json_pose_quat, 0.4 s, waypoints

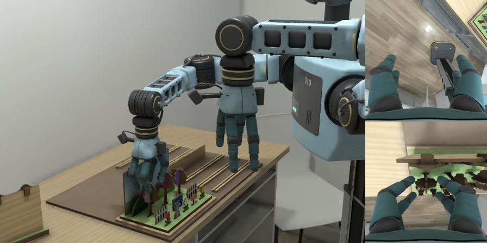R 514 -51 121, -2 -3 -100, -61 -79 3, 41, tips 19 -29 131, 19 28 131, -19 28 131, -19 -29 131. L 363 306 335, 0 0 -100, 0 -100 0, 112, tips 19 66 131, 19 -66 131, -19 -66 131, -19 66 131. Base. Camera 569 1188 676, -11 -95 -30, -99 12 -1
{"right": {"position": [0.514, -0.051, 0.121], "rotation": [0.015, 0.946, -0.323, -0.004], "gripper": 0.041, "thumb": [0.019, -0.029, 0.131], "index": [0.019, 0.028, 0.131], "middle": [-0.019, 0.028, 0.131], "ring": [-0.019, -0.029, 0.131]}, "left": {"position": [0.363, 0.306, 0.335], "rotation": [0.001, 1.000, 0.000, -0.001], "gripper": 0.112, "thumb": [0.019, 0.066, 0.131], "index": [0.019, -0.066, 0.131], "middle": [-0.019, -0.066, 0.131], "ring": [-0.019, 0.066, 0.131]}, "base": [0.000, 0.000, 0.000]}

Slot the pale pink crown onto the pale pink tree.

{"right": {"position": [0.508, -0.082, 0.205], "rotation": [0.016, 0.946, -0.323, -0.005], "gripper": 0.042, "index": [0.019, 0.029, 0.131], "middle": [-0.019, 0.029, 0.131], "ring": [-0.019, -0.029, 0.130]}, "left": {"rotation": [0.001, 1.000, 0.000, 0.000]}}
